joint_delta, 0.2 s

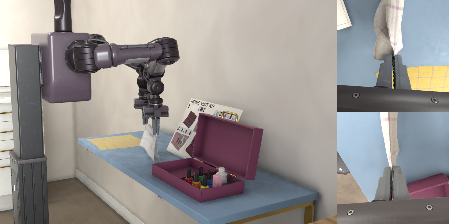R joints 95 16 -111 93 -70 4 93, 459 -33 154, 0 0 -100, 96 -27 0, 3. L joints 99 35 -118 88 -67 8 38, 522 197 154, 0 0 -100, -96 27 0, 3. Torso joints 813. Base. Camera -487 -1787 607, 49 85 -18, 87 -50 0

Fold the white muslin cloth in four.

R496547512546487481581502 L494420501422500533419501 B500500500
